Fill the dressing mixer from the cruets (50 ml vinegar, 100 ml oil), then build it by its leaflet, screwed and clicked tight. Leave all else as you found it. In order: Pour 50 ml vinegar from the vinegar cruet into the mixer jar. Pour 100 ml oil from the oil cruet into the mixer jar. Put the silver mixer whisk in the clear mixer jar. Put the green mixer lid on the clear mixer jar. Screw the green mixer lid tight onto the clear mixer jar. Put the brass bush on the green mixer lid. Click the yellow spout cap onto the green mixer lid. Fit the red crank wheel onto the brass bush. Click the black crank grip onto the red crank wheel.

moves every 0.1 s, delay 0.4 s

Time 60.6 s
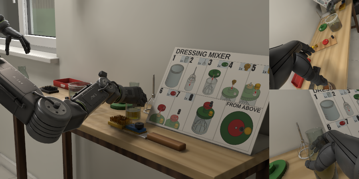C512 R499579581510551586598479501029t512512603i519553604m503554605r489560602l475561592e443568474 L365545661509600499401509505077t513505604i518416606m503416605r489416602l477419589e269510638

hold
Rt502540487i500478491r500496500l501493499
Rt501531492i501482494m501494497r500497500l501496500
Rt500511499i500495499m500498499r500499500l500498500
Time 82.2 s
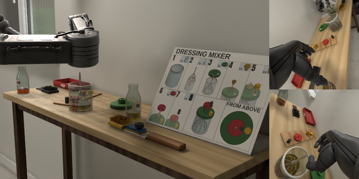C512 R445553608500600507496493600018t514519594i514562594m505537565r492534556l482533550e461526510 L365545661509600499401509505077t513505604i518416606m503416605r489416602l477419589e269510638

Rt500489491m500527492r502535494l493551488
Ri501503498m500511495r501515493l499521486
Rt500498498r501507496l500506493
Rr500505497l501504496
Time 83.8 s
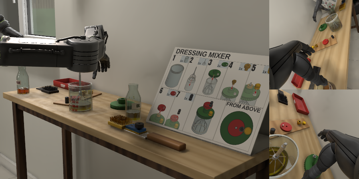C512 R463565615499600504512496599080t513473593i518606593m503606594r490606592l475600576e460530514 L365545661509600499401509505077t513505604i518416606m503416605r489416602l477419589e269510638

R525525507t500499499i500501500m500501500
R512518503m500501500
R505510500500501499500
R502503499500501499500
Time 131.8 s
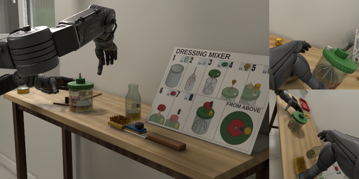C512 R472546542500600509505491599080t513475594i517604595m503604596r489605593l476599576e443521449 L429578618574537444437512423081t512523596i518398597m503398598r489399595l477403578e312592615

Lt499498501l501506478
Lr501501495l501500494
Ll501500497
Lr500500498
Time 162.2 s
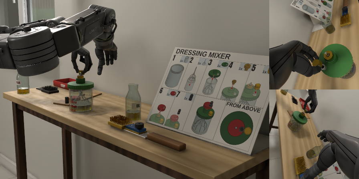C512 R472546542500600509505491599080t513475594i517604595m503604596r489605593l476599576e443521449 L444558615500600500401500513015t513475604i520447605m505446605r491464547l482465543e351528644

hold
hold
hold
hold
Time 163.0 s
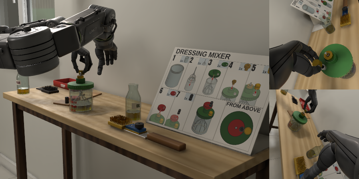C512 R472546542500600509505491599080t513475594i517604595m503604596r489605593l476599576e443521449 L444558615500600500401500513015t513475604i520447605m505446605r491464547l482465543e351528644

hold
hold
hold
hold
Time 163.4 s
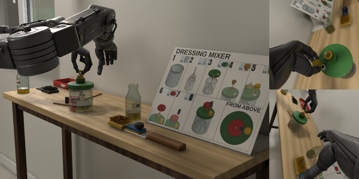C512 R472546542500600509505491599080t513475594i517604595m503604596r489605593l476599576e443521449 L444558615500600500401500513015t513475604i520447605m505446605r491464547l482465543e351528644

hold
hold
hold
hold
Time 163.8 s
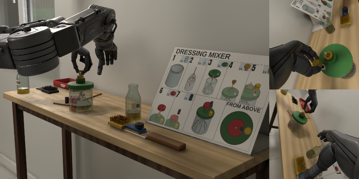C512 R472546542500600509505491599080t513475594i517604595m503604596r489605593l476599576e443521449 L444558615500600500401500513015t513475604i520447605m505446605r491464547l482465543e351528644

hold
hold
hold
hold
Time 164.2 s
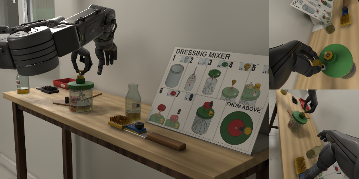C512 R472546542500600509505491599080t513475594i517604595m503604596r489605593l476599576e443521449 L444558615500600500401500513015t513475604i520447605m505446605r491464547l482465543e351528644

hold
hold
L497504500500501500500
L497508500
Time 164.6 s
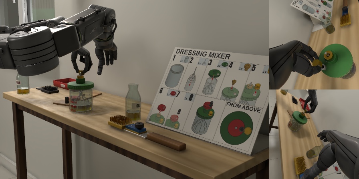C512 R472546542500600509505491599080t513475594i517604595m503604596r489605593l476599576e443521449 L444558615500600500401500513015t513475604i520447605m505446605r491464547l482465543e351528644

L497510500
L498509500499500500500
hold
Lt502484495
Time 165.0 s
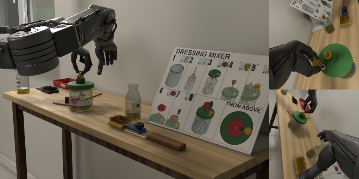C512 R472546542500600509505491599080t513475594i517604595m503604596r489605593l476599576e443521449 L444559615500600500401500514015t513475604i520447605m505446605r491464547l482465543e351528644

hold
hold
hold
hold
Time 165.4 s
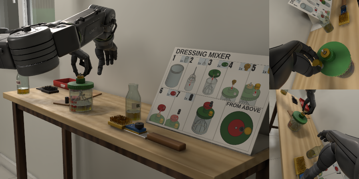C512 R472546542500600509505491599080t513475594i517604595m503604596r489605593l476599576e443521449 L444562615500600499401500514015t513475604i520447605m505446605r491464547l482465543e351530645

L498500501
L498501501
L498503501
L498504500
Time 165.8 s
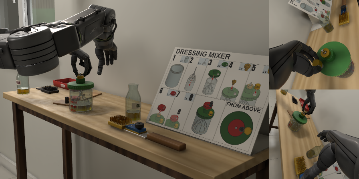C512 R472546542500600509505491599080t513475594i517604595m503604596r489605593l476599576e443521449 L443562615500600499401500514015t513475604i520447605m505446605r491464547l482465543e351530645

L498504500
L498504500
hold
hold
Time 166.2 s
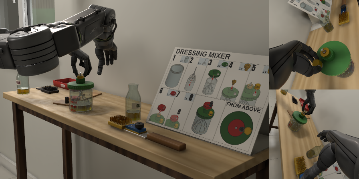C512 R472546542500600509505491599080t513475594i517604595m503604596r489605593l476599576e443521449 L443563615500600499401500514015t513475604i520447605m505446605r491464547l482465543e351530645

hold
hold
hold
hold
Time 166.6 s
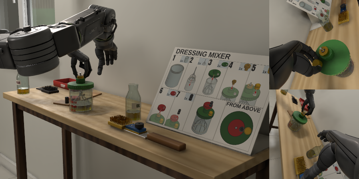C512 R472546542500600509505491599080t513475594i517604595m503604596r489605593l476599576e443521449 L443564615500600499401500514015t513475604i520447605m505446605r491464547l482465543e350531645

hold
hold
hold
hold
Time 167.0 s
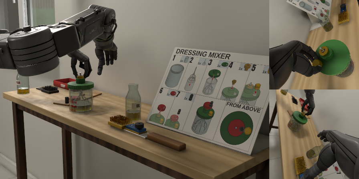C512 R472546542500600509505491599080t513475594i517604595m503604596r489605593l476599576e443521449 L443564615500600499401500514015t513475604i520447605m505446605r491464547l482465543e350531645

hold
hold
hold
hold
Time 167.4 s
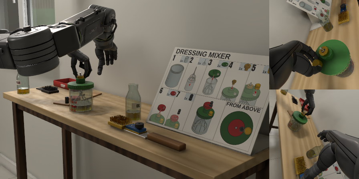C512 R472546542500600509505491599080t513475594i517604595m503604596r489605593l476599576e443521449 L443564615500600499401500514015t513475604i520447605m505446605r491464547l482465543e350531645

hold
hold
hold
hold
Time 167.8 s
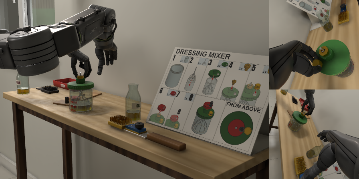C512 R472546542500600509505491599080t513475594i517604595m503604596r489605593l476599576e443521449 L443564615500600499401500514015t513475604i520447605m505446605r491464547l482465543e350531645

hold
hold
L499493500
L499487500
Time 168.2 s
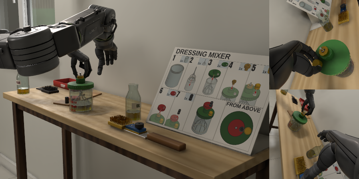C512 R472546542500600509505491599080t513475594i517604595m503604596r489605593l476599576e443521449 L443564615500600499401500514015t513475604i520447605m505446605r491464547l482465543e350531645

L498483500
L498484500t500484494i498509497
hold
L499494500
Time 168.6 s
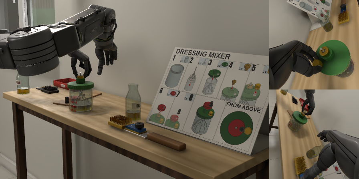C512 R472546542500600509505491599080t513475594i517604595m503604596r489605593l476599576e443521449 L443563615500600499401500514015t513475604i520447605m505446605r491464547l482465543e351530645

hold
hold
hold
hold
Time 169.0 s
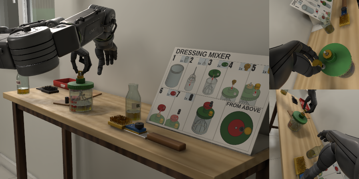C512 R472546542500600509505491599080t513475594i517604595m503604596r489605593l476599576e443521449 L443559615500600499401500514016t513475604i519447605m505446605r491464547l482465543e351528645

L498500500
hold
hold
hold
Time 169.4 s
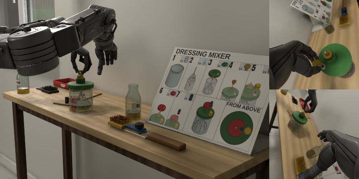C512 R472546542500600509505491599080t513475594i517604595m503604596r489605593l476599576e443521449 L443558615500600499401500514016t513475604i519447605m505446605r491464547l482465543e351528645

hold
hold
hold
hold
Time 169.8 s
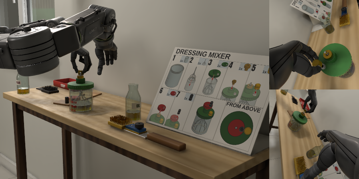C512 R472546542500600509505491599080t513475594i517604595m503604596r489605593l476599576e443521449 L443559615500600499401500514016t513475604i519447605m505446605r491464547l482465543e351528645

hold
hold
hold
hold
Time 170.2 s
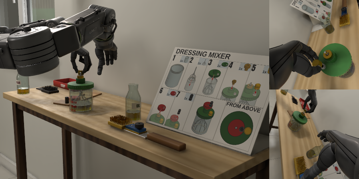C512 R472546542500600509505491599080t513475594i517604595m503604596r489605593l476599576e443521449 L443559615500600499401500514016t513475604i519447605m505446605r491464547l482465543e351528645

hold
hold
L499503500501499500500
L499508499
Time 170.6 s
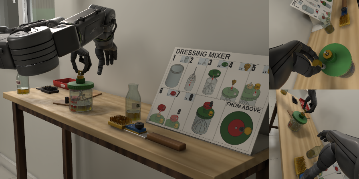C512 R472546542500600509505491599080t513475594i517604595m503604596r489605593l476599576e443521449 L443559615500600499401500514016t513475604i519447605m505446605r491464547l482465543e351528645

L499510499
L499509500
L499506500
hold
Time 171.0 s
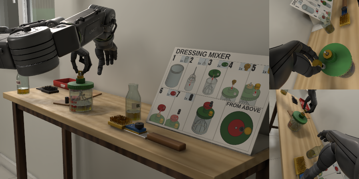C512 R472546542500600509505491599080t513475594i517604595m503604596r489605593l476599576e443521449 L443559615500600500401500514016t513475604i519447605m505446605r491464547l482465543e351528645

hold
hold
L498499500
hold
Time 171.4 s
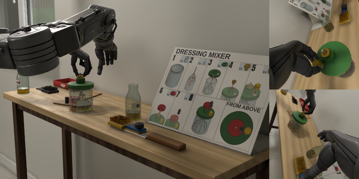C512 R472546542500600509505491599080t513475594i517604595m503604596r489605593l476599576e443521449 L444562615500600500401500513016t513475604i519447605m505446605r491464547l482465543e351530645

hold
L498500500500500499500
hold
L498502500499501499500
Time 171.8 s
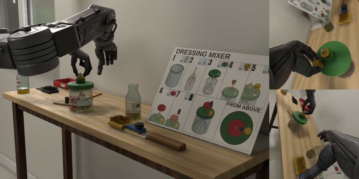C512 R472546542500600509505491599080t513475594i517604595m503604596r489605593l476599576e443521449 L443562615500600500401500513016t513475604i519447605m505446605r491464547l482465543e351530645

L499503500
L499504500t502484495
L499504500e500499500
hold
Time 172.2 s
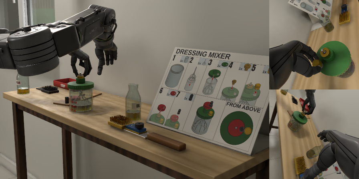C512 R472546542500600509505491599080t513475594i517604595m503604596r489605593l476599576e443521449 L443563615501600500401501513016t513475604i519447605m505446605r491464547l482465543e351530645

hold
L498500500
hold
hold
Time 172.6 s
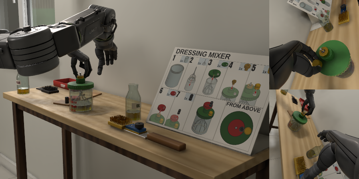C512 R472546542500600509505491599080t513475594i517604595m503604596r489605593l476599576e443521449 L444564615501600499401501514016t513475604i519447605m505446605r491464547l482465543e350531645

hold
hold
hold
hold
